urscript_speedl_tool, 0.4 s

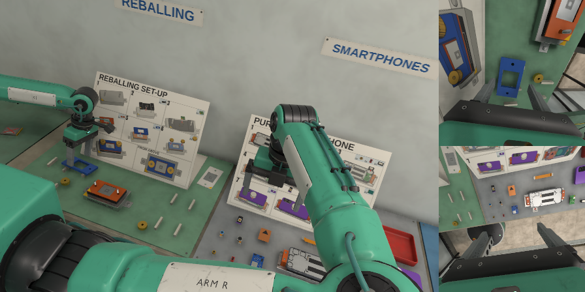R 179 537 511, 0 100 0, 95 0 -33, 110. L -391 743 824, -17 97 -17, -34 -22 -92, 72. Base. Camera 793, 7 61 79, 99 -11 0

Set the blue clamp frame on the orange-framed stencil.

speedl(in_tool([0.000, 0.000, 0.000, 0.00, 0.00, 0.00]), a=5) # right
rq_move(0) # right
speedl(in_tool([0.004, -0.013, 0.056, 0.00, 0.00, 0.00]), a=5) # left
rq_move(88) # left
set_base([0.000, 0.000, 0.000])
